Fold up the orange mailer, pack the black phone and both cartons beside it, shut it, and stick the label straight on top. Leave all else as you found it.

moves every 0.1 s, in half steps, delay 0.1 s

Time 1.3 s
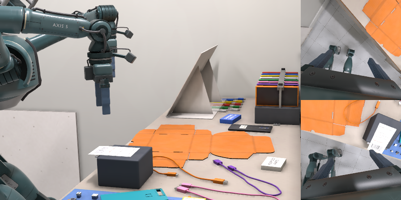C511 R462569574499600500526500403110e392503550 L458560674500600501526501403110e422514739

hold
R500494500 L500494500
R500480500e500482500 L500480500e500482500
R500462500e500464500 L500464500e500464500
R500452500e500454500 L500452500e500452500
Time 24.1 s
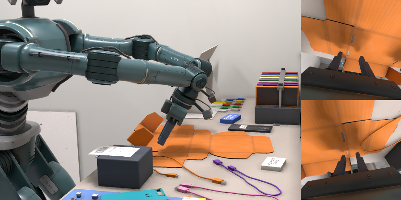C511 R503599593457590504496503400030e467537551 L513600644459591506485500401056e489537697

R500488463499484448500e455460415 L527490455492500445500e501462518
R490490466500484451500 L518494449493500452500
R480496470500488461500 L510500448494498467500
R472502478499492476500 L503506449497500481500
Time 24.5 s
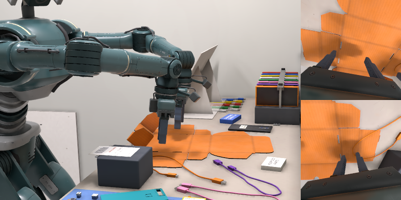C511 R503597586492600501508501400030e458529534 L518599634495600501484500401090e489530700

R481504488500496489500 L500506468499500493500
L501502487
R498502499
hold
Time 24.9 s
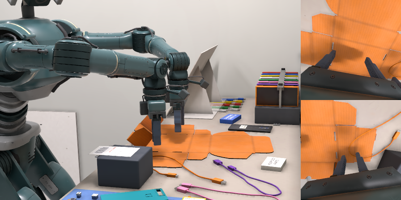C511 R500597584500600501510500401030e452528527 L518599628500600500484500401090e490529696

R499504502500500500497 L500504500
R500520504 L500520500
R499538508500500500497 L502536501
R498544506499500502497 L502542501
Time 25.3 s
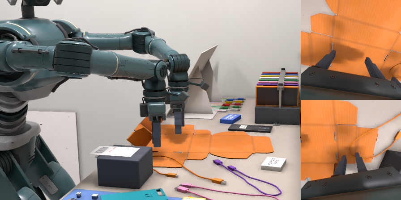C511 R499600584500600501510500401027e452529527 L518602628500600500485500401090e490530696

R500538504 L502534501500502500500
R501530503500500500497 L500528500
R500522500 L500520500
R498512499501502498497 L500512500
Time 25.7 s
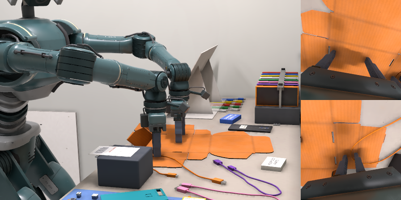C511 R499607585500600500510500401021e453533529 L519609628500600500484500401090e489534695

hold
hold
R499504497499500502497
hold
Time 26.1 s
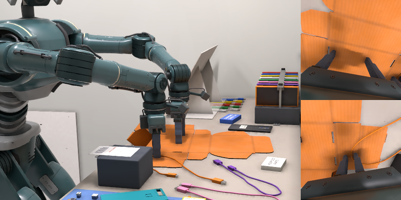C511 R499607586501600501509501400017e453533529 L519609628500600500484500401090e489535695

R500504496497500501497
hold
R500504496497500501497
hold
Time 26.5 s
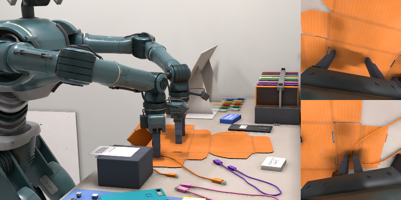C511 R499607586500600501510501400012e453533529 L519609628500600500484500401090e489535695

R500504496499500502497
hold
R500504494498500499497
hold
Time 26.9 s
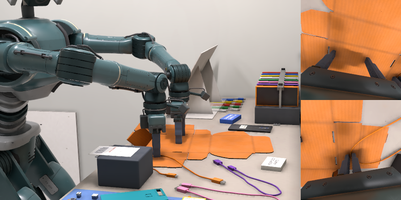C511 R499607586500600501510501400005e453533529 L519609628500600500484500401090e489535695

R500504494497500501497
hold
hold
R500504496500502500506
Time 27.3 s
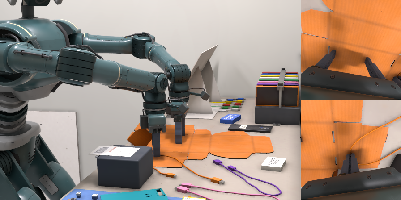C511 R499608586500600501510501401003e453533529 L519609628500600500484500401090e489535695

hold
hold
R500504496497500501500
hold
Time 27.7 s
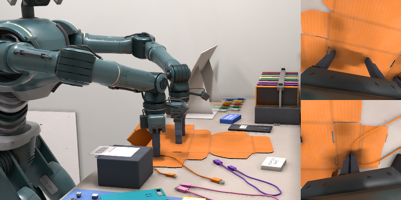C511 R499608586500600501509501400003e453533529 L519609628500600500484500401090e489535695

hold
R503492493
R507480488
R516474481
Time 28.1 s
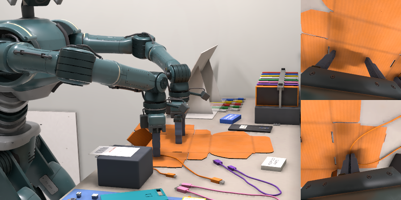C511 R500607585500600500509500400003e453533529 L519609628500600500484500401090e489535695

R520476476
R521484474
R519490480
R512498487
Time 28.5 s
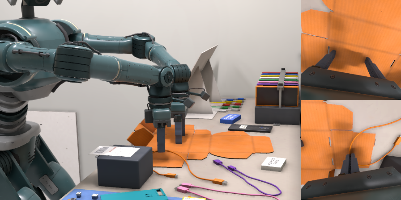C511 R503602580500600500509500400003e452531527 L519609628500600500484500401090e489535695

R504500495
hold
hold
hold
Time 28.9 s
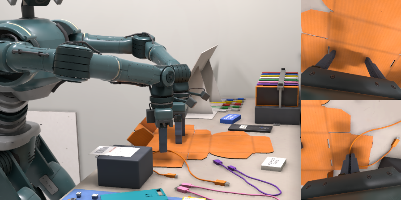C511 R504602579500600500509500400003e452531527 L519609628500600500484500401090e489535695

hold
R503500499 L497506503498502499500
R504498500 L493506508498504499500
R504498500 L488506514499506502500
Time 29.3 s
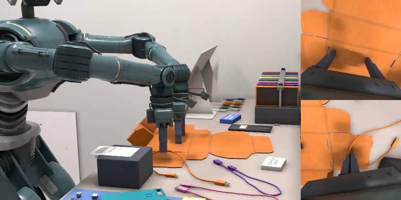C511 R505602579500600500509500400003e452531527 L518609628501600500483500402090e489535695

R504498500 L483506521499508502500
R503498499 L478506528499510502500
R503496499 L475506531499512502500
R504496500 L472506532499512502500
